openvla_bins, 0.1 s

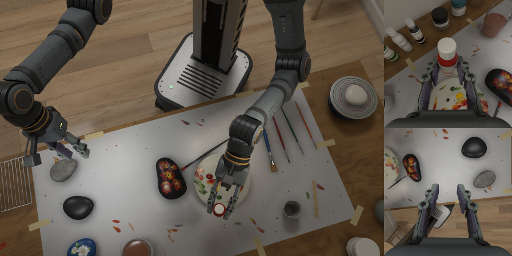R -297 62 800, 25 52 82, -97 11 22, 38. L 73 214 839, -25 91 34, -93 -32 17, 33. Camera 983, -1 -31 -95

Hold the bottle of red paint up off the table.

128 128 128 128 128 128 92 116 124 128 128 135 140 59
